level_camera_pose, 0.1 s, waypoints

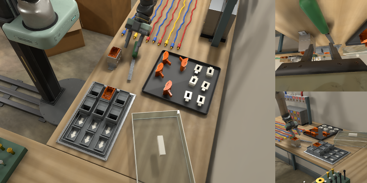R -15 750 775, -34 69 -64, 89 2 -45, 45. Base. Camera 814, 1 82 57, 100 -2 0
R496687444466569436589502455045 B500500500

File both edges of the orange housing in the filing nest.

R499690445481566427597501475045
